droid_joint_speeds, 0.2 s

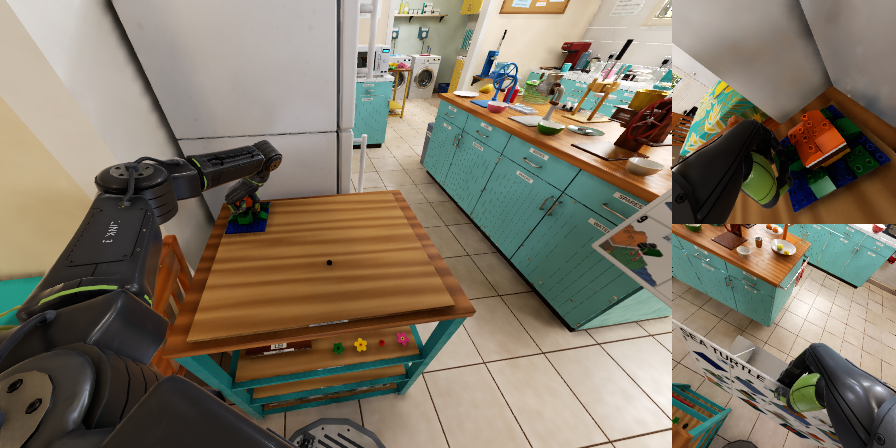R joints 133 52 -86 45 -104 113 -129, 477 -505 1290, 7 41 -91, 54 -78 -32, 0, tips 14 40 124, 19 53 125, 4 53 125, -13 52 121, -27 51 109. L joints 94 51 -106 61 70 -103 128, 506 526 905, 0 0 -100, 49 -87 1, 0, tips 17 -40 106, 19 -51 107, 7 -44 69, -10 -41 61, -21 -40 55. Torso joints 383. Base. Head 24 41. Camera 100 33 1360, 69 30 -66, 40 -92 0

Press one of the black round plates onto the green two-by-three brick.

[0.00, 0.00, 0.00, 0.00, 0.00, 0.00, 0.00, 1.00, 0.000, 0.000, 0.000, 0.000, 0.000, 0.000, 0.000, 0.000, 0.000, 0.000, 0.000, 0.000, 0.000, 0.000, 0.000, 0.00, 0.00, 0.00, 0.00, 0.00, 0.00, 0.00, 1.00, 0.000, 0.000, 0.000, 0.000, 0.000, 0.000, 0.000, 0.000, 0.000, 0.000, 0.000, 0.000, 0.000, 0.000, 0.000, 0.000, 0.000, 0.000, 0.00, 0.00, 0.00]
